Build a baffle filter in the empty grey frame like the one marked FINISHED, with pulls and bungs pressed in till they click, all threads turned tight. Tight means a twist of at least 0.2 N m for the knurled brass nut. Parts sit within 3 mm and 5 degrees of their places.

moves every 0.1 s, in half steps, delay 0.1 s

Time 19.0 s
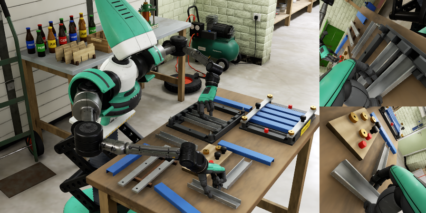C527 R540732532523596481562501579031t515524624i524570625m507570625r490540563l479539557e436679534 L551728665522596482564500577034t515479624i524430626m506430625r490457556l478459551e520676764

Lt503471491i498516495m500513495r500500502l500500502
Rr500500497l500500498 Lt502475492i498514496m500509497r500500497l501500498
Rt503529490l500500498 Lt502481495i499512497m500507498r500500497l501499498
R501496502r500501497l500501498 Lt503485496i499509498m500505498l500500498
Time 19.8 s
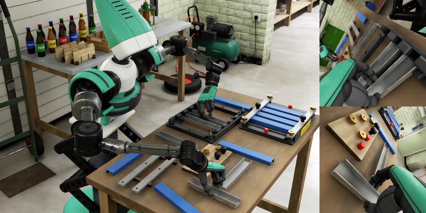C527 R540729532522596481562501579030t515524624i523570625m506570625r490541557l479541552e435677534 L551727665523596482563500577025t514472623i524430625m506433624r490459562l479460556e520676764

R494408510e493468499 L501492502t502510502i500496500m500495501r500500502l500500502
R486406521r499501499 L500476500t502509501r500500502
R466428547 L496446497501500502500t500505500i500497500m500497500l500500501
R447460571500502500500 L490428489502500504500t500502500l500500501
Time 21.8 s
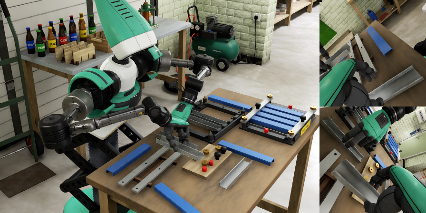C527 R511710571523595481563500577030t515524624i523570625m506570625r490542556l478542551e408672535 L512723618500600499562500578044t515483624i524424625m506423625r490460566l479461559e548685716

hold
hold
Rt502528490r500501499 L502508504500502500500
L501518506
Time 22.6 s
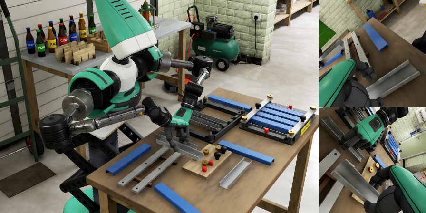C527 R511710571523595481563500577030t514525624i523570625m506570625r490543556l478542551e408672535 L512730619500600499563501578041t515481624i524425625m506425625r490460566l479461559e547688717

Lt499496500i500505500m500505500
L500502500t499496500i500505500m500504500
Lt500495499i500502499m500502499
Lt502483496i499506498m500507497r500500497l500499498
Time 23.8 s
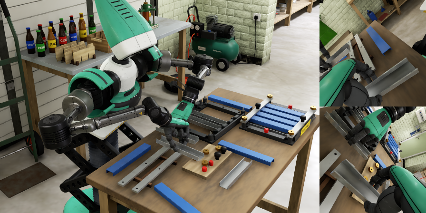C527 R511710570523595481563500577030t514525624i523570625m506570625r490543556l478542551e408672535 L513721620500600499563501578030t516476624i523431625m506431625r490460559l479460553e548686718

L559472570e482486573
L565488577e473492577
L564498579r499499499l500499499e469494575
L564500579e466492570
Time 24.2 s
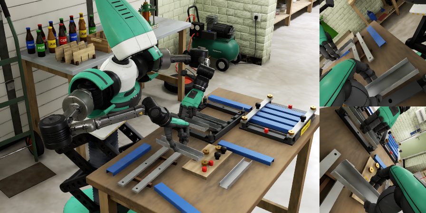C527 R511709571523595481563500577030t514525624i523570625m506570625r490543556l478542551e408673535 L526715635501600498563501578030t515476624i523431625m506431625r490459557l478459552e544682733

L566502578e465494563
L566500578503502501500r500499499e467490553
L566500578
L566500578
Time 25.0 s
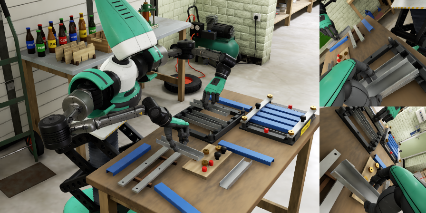C527 R511710571523595481563500577030t514525624i523570625m506570625r490543556l478542551e408673535 L554716669500600499563501577030t515476624i523431625m506431625r490458556l478458551e530678755

L526522532
L510520511
L501512502
hold
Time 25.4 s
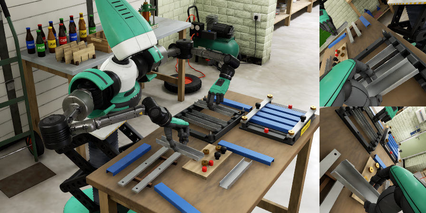C527 R511710571523595481563500577030t514525624i523570625m506570625r490543556l478542551e408673535 L559720675500600500563500577030t515476624i523431625m506431625r490458556l478458551e528679757

hold
hold
L500506500499502498500
L500514500
L500518500500502500500
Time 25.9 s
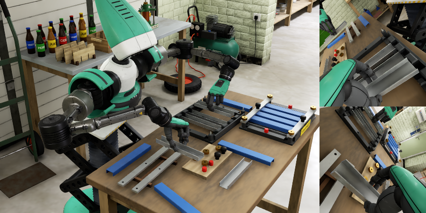C527 R511710571523595481563500577030t514525624i523570625m506570625r490543556l478542551e408673535 L559722675501600499564500577030t515476624i523431625m506431625r490458556l478458551e527679758

L500520500
L500520500
L498518501t501478494i499511497m500511496
L500514500t500492498i500504499m500504499
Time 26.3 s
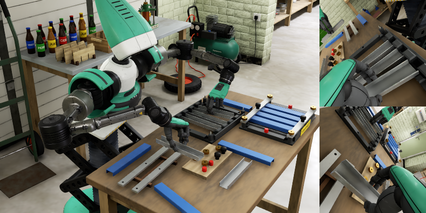C527 R511710571523595481563500577030t514525624i523570625m506570625r490543556l478542551e409673535 L559726675501600499565500576030t515476624i523431625m506431625r490458556l478458551e528680757

L500512500t500501500i500499500m500499500
hold
L500502500t500499500
Lt500495500i500501500r500502510l501503509
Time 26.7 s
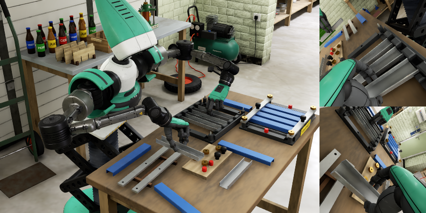C527 R511710571523596481563500577030t514525624i523570625m506570625r490543556l478542551e408673535 L559728675501600499565500576034t515479624i524430625m506430625r490457556l478458551e527680758

Lt501484497i499507499m500506499r500502508l501503507
Rt502528491i499486496m499485493 Lr500500502l500500502
L500500500t500496499i500502499m500502499r500498497l500499498
Lt500502500i500499500m500499500r500499494l500498495
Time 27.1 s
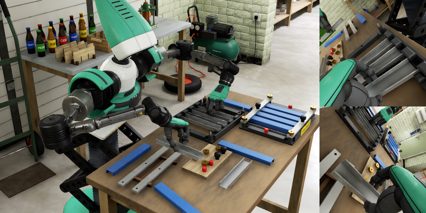C527 R511710571523595481563500577030t514524624i524569625m506569625r490543556l478542551e408673535 L559728675501600499565500576032t516477625i523430626m506431625r490459562l478460556e527680758

Lt500503500i500498500m500498500
Lt500503500i500497500m500497500l500499497
Li500498500
Lt500501500
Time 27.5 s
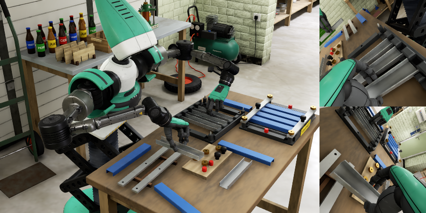C527 R511710571523595481563500577030t514524624i524569625m506569624r490543556l478542551e408673535 L559728675501600499565500576037t515481625i523428625m506430624r490458557l478459552e527680758

hold
L500498500m500497501
L500488500
L499474498500498500500t500502500i500498500m500495501
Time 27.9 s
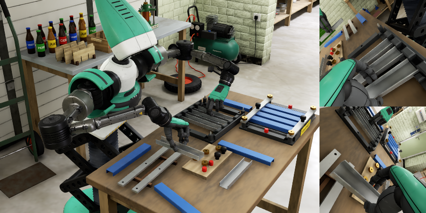C527 R511710571523595481563500577030t514524624i524569625m506569624r490543556l478542551e408673535 L559728675501600499565500576038t515481625i523427625m506428625r490458557l478459552e527680757

L500450487500492500500i500497500r500500502l500500501
L501436472500484500500i500497500r500502503l500500503e511486490
L503448444500474500500r500501506l501502505
L505468419500466500500r500500504l501501503
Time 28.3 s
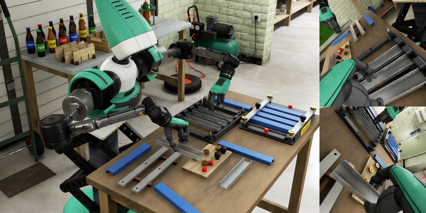C527 R511709571523595481563500577030t514524624i524569625m506569624r490543556l478542551e408673535 L560717671501600499558500582044t515483625i524424625m506424625r490460559l478459554e528678757

L507486406500462500500r500500502l500500502
L506496404500462500500r500500502l500500502
Rm500486495 L506500404499462498500
L505500402499462498500r500500502e534500448
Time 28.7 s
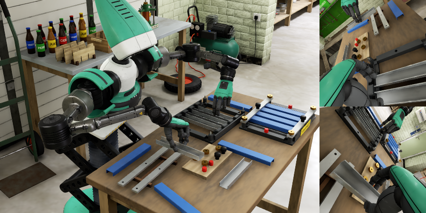C527 R511710571523596481563500577030t514524624i524569625m506569624r490543556l478542551e408673535 L561714651500600500533500594044t515483625i523424625m506424625r490460563l478460557e536680748

L505500402499462498500r500500502l500500501
L506500404499462498500
L506500404499460498500
L505500402499460498500l501501501
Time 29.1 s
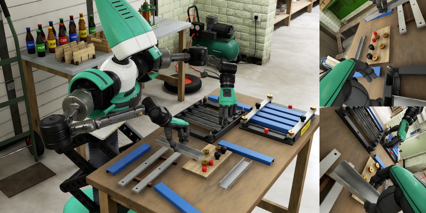C527 R511710571523595481563500577030t514524624i524569625m507569625r490543556l478542551e409673535 L562714630500600500505500600044t515483625i523424625m506424625r490460566l478460559e543680735

L507500401499462498500
L506502404499462498500e520488417
L506500404499462498500
L507500401499462498500
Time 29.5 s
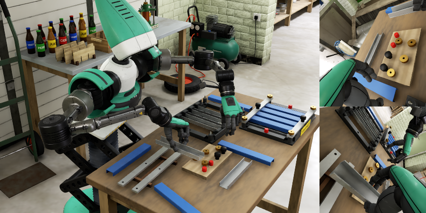C527 R511710571523595481563500577030t514524624i524569625m507569625r490543556l478542551e409673535 L564714609500600500477500597044t515483625i523424625m506424625r490460566l479461559e549679718

Rt504529491 L507500401499462498500
L506500404499460498500
L506500404498460496500
L506500404498462496500e476484393
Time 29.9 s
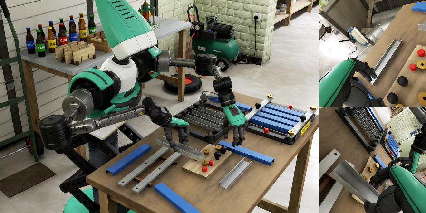C527 R511710571523595481563500577030t515524624i524569625m507569625r490543556l478542551e409673535 L565714585500600500447500585044t515483625i523424625m506424625r490460566l479461559e548676690

L506502404499462498500e465482390
L505508407499462498500e455488388
L505530423499466498500
L504544444499470498500
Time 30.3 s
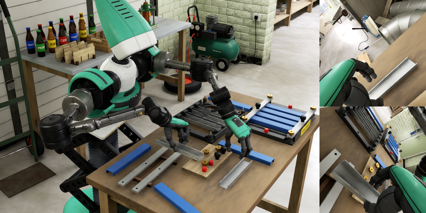C527 R511710570523596481563500577030t515524624i524569625m507569625r490543556l478542551e409673535 L566717565499600499426500568044t515483625i523424625m506424625r490460566l479461559e540674667

L503544471501480497500
L503532492
L503518501499498498500
hold
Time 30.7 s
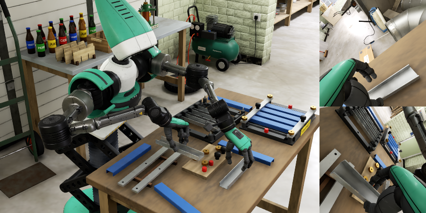C527 R511710571523595481563500577030t515524624i524569625m507569625r490543556l478542551e409673535 L567724561500600500421500561044t515483625i523424625m506424625r490460566l479461559e536677662

hold
hold
L499508503
L500516504501500502500
L499524503
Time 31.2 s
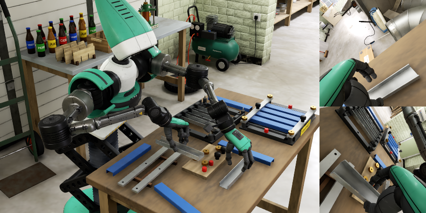C527 R511710571523595481563500577030t515524624i524569625m507569625r490543556l478542551e408673535 L567725561500600499421501561044t515483625i523424625m506424625r490460566l479461559e536678662

L500526500t500497500i500503500m500503500
L500522500t500494500i500505500m500505500
L500514500i500505500m500505500
Lt500495500i500505500m500505500
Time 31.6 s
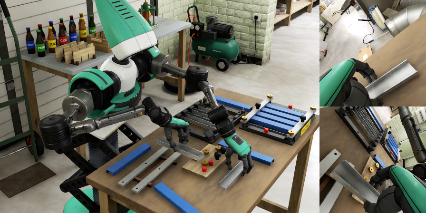C527 R511710570523596481563500577030t515524624i524569625m507569625r490543556l478542551e408673535 L567730561500600500421500561037t515479625i523428625m506428625r490460566l479461559e536680662

L498502501t499500500i500502500m500502500
Lt500489498i500505499m500505499r500500499l500500499
Lt502478494i499509498m500509497r500500497l500500497
Lt503470490i498513496m499513495
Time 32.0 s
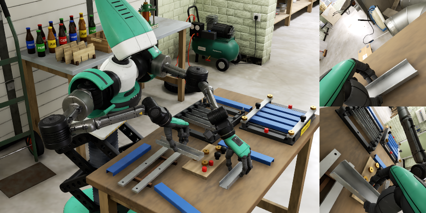C527 R511710571523595481563500577030t515524624i524569625m507569625r490543556l478542551e408673535 L567731561500600500421500561033t515478625i524430625m506430625r490460566l479461559e536680662

L501498502i498513496r500500497l501500497
L501488502t503471490i499516496m499515494r500500497
L500470500i499516496r500500497l501499498
L499444503500504500500r500500497l500499498
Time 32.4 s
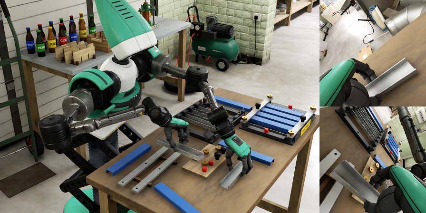C527 R511710571523596481563500577030t515524624i524569625m507569625r490543556l478542551e408673535 L567729562500600500421500561030t515475624i524430625m506430625r490460561l479461555e536679662

L498424514500510500500e516462521
L501428545500522500500r500499497l500500498e538466559
R500500504 L501444576500532500500e552482595
R503500514 L502470598500538500500e552500617
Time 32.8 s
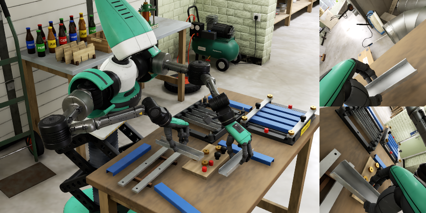C527 R511710570523595481563500577030t515524624i524569625m507569625r490543556l478542551e408673535 L567717566500600500426500567030t515475624i524430625m506430625r490460559l479460553e540674668

R507500526 L501488606501540502500r499499499l500499499e541510621
R513504547 L500498608501538502500e529516620
R520506569e549492490 L500500608501538502500e517516620
R525506586498500501500e568488492 L501502610501540502500r500499499l500499499e508514615
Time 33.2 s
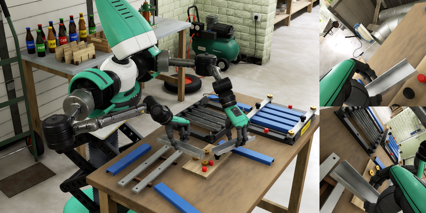C527 R513710576523596481563500577030t515524624i524569625m507569625r490543556l478542551e412672535 L567712588501600500448501585030t515475624i524430625m506430625r490458557l479459552e549675693

R527506599 L501500610501540502500
R528508605 L501500610501538502500
R527510603 L501500610501538502500
R527510603 L498500609501540502500
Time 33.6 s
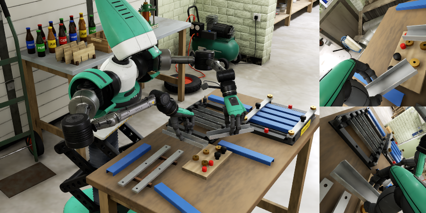C527 R520712599522595480564501577030t515524624i524569625m507569625r490543556l478542551e436670534 L567713614501600499477501597030t515475624i524430625m506430625r490458556l478458551e548679723

R529508602499500498500e608488525 L498500609501540502500
R529508602e610486537 L500500608501540502500
R529508602498500501500e611490548 L501500610501538502500
R527510603e607496557 L501500610501538502500
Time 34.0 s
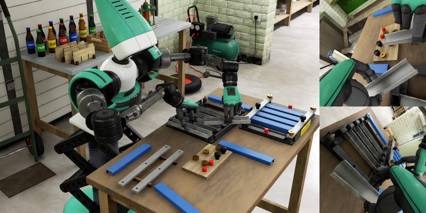C527 R526715621523595479564502577030t515524624i524569625m507569625r490543556l478542551e460668542 L567713637501600499506501600030t515475624i524430625m506430625r490458556l478458551e540680741

R527510599e594496564 L501500610501540502500
R523516587 L500500608501540502500
R519522571 L500498608501538502500
R511526542 L500500608501538502500
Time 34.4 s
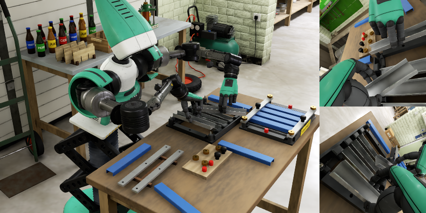C527 R532717640522595479564503577030t515524624i524569625m507569625r490543556l478542551e475668552 L567713658501600499531500595030t515475624i524430625m506430625r490458556l478458551e534679750

R504524516 L501504606501538502500
R499514503 L499518593501536502500
L499530575501530502500
L501534545503518501500
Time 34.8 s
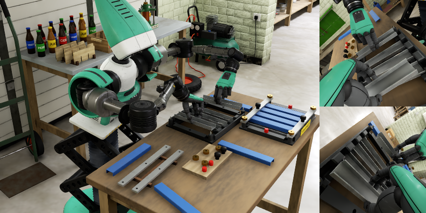C527 R533722645522595479564502577030t515524624i524569625m507569625r490543556l478542551e480671557 L567714680501600499556501583030t515475624i524430625m506430625r490458556l478458551e527677758

L500530518503508501500
L500516504
hold
R500498500
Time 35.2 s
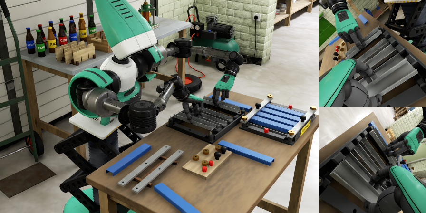C527 R533722645522595479564502577030t515524624i524569625m507569625r490543556l478542551e480671557 L567720686500600500563500578030t515475624i524430625m506430625r490458556l478458551e525678759

hold
R500500500 L500500500
R502504499 L500506500502502499500
R501510497 L499514498501504497500
R501516497t504529490m499486495 L499518498
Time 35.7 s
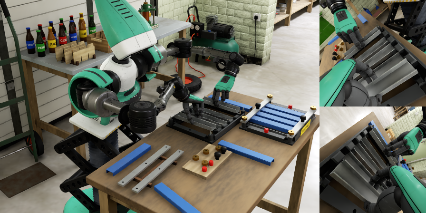C527 R534723645522595479564502577030t515524624i524569625m507569625r490543556l478542551e480671557 L567721686501600500564499577030t515475624i524430625m506430625r490458556l478458551e526678759

R500518500 L498520501
R500514500 L498518501
R498510501t503522494i499489498m499490497 L500516500t501478494i498512497m500511496r500499500
R500508500t501508498i500496499m500496499 L500514500t500492498i499504499m500504499r500499500
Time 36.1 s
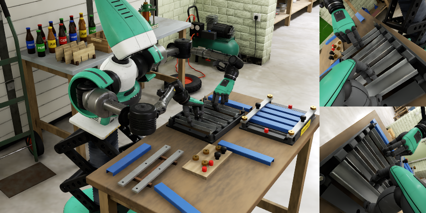C527 R534726645522595479564502577030t515524624i524569625m506569625r490543556l478542551e480673557 L567726686501600500564499577030t515476624i524430625m506431625r490458556l478458551e526678759

R500510500t499500500i500500499m501500500 L500510500t500501500i500499500m500499500r500501500
Rt499500500i500499500m500499500 L500504500i501500500r500501500
Ri500499500m500499500 Lt500499500m500501500
Rt501510498i499498500m499497499r500497510l501498508 Lt500492499i500504499m500504499r500502509l501503508
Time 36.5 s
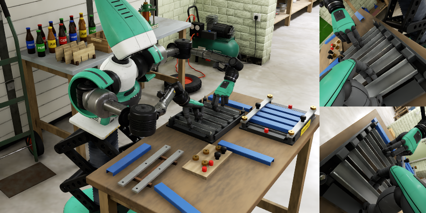C527 R534728645522595479564502577034t515522625i524570625m507570625r490543556l478542551e480674557 L567728686502600500564499577034t515478624i524429625m506429625r490458556l478458551e526679759

Rt502520495i498493498m499492497r500498507l501498506 Lt501482496i499508498m500509497r500501507l501502506
Rt501518496i499493498r500500502l500500502 Lm500508497r500500502l500500502
Rt500504500i500498500m500497500r500500498l500500498 Lt500495499i500502500m500502500r500499495l500500497
R499498498t500497500i501501500m501501500r500503496l499502497 Lt500502500i500499500m500499500l500499496
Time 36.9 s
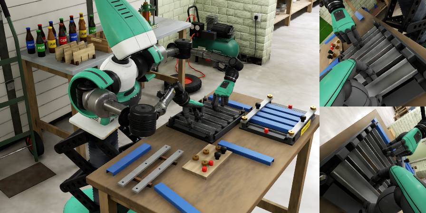C527 R534728645522595479564502577031t515524624i524570625m506570625r490541562l478540556e480674557 L567728686502600500564499577031t515476624i524430625m506430625r490459561l478460556e526679759

Rt500497500i501502500m501502500r500502497 Lt500503500i500498500m500498500r500500497l500499497
Rt500497500i500502500m500502500l500501498 Lt500503500i500497500m500497500
Rm500502500r500500499 Li500498500l500499499
Ri500501500r500499500l501499500 Lt500502500r500499499
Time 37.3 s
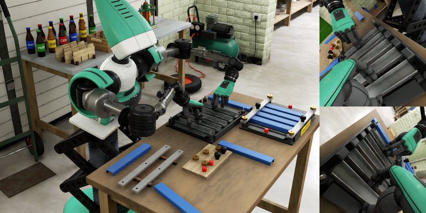C527 R534728645522595479564502577038t515520624i524573625m507573625r490543558l478541553e479674557 L567728686502600500564499577037t515479624i524426625m506428625r490459557l478459552e526679759

Ri500501500m500501500r500498503l500500502 Lt500502500
R498498501r500499503l501498503 L500498500
R498488501r500501504l501498503 L500488500t500502500
R502472499501500502500t500498500i499503500m500503500r500500503l500500502e500478500 L501472502t500503500i500497500m499495500
R509446491502500504500l500500502 L504448507m500497500r500501502l501502502
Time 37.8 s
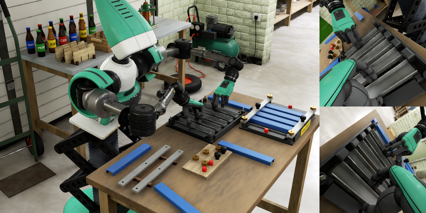C527 R533727645522595479564502577039t515520625i524574625m507574625r490542562l478539556e480674557 L567727686501600500564499577040t515481624i524426625m506426625r490458557l478458551e526679759

R519430481505500504500t500498500r500500502 L511430517500498500500i500498500r500502506l500501503
R541440458505500506500r500500502l501499502 L529438542l501502504
R564462433506498508500 L549460567500496500500l500501505
R578482421509498509500r500499501 L561484583r500500502e504494498
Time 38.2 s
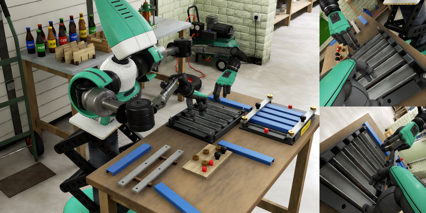C527 R538715640519596482564502577044t515518625i523576625m507576625r490542564l478539558e477668554 L570714691502600500564499577045t515483624i524423625m506423625r491460562l478460555e526677759

R582494419509498509500l500500501 L560508584499498503500r500500502e504496495
R581500417507498510500r500499501 L546536566501498502500r500500502l501500502
R579498418507498510500 L529556543r500500502
R577500419509498509500 L513554520502498499500
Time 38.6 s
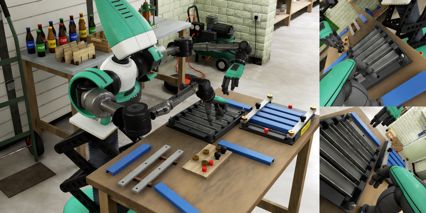C527 R557713621511599489562502579044t515517625i523576625m507576625r490541566l478539560e476672553 L583717708501600499562500579045t515483624i524423625m506423625r490460565l479461559e526677759

R579500418508498507500e525512523 L503536505
R579504418506498508500e536506535 L500516500
R576510422506498508500e543508548
R560534437506498508500
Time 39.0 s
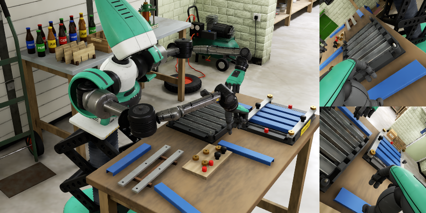C527 R572713606504600495560501580044t515517625i523576625m507576625r490540566l478539560e481674558 L584724710501600500561500579045t515483624i524423625m506423625r491460565l479461560e526678759

R539554457505500506500
R519554476
R507536492
R499516498
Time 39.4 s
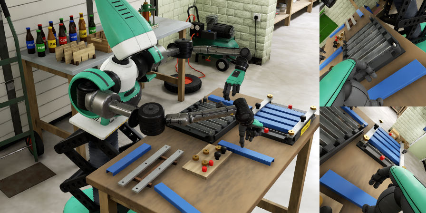C527 R581723596499600500559501580044t515517625i523576625m507576625r490540566l478539560e487680567 L584724710501600500561500579045t515483624i524423625m506423625r491460565l479461560e526678759

hold
R500500500
hold
hold
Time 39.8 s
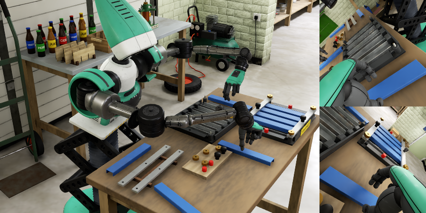C527 R581725596500600499560501580044t515517625i523576625m507576625r490540566l478539560e487680566 L584724710501600500561500579045t515483624i524423625m506423625r491460565l479461560e526678759

R499508498 L498508501
R499518498 L498518501
R499524498 L498526501
R500524500t500503500i500498500m499497500 L500526500t500497500i500503500m500503500
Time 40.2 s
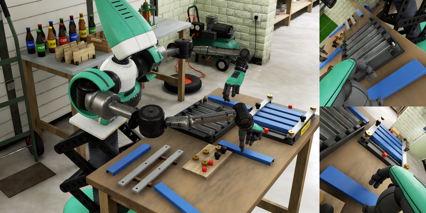C527 R581727596500600499560501580044t515517625i523576625m507576625r490540566l478539560e487681567 L584726710501600500561500579045t515483624i524423625m506423625r491460565l479461560e526679759

R500522500t500505500i500495500m499495500 L500522500t500495500i500505500m500505500
R498516501t500505500m500495500 L500516500i500505500m500505500
Rt500505500i500495500m500495500 Lt500496500i500505500m500505500
Rt500499500i500495500m500495500 Lt500496500i500505500m500505500
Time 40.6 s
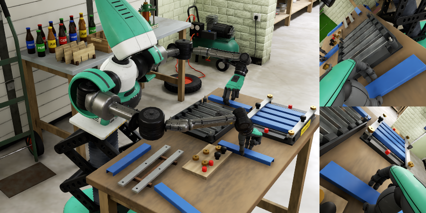C527 R581731596500600499560501580036t515521625i523572625m506572625r490540566l478539560e487683567 L584731710501600500561500579036t515479624i524428625m506428625r491460565l479461560e526680759

R500500500t500499500i500498500m500499500 Lt500501500i499500500m500501500
Rt501512497i500497499m500496498r500500499l501500499 Lt501489498i499504499m500504498r500499499l500500499
Rt502525494i499493498m500492497r500500497l501500497 Lt502477494i499509497m500509496r500500497l500500497
R500498500t503532490i499488497m499487495 L500498500t503470490i499514496m499513494
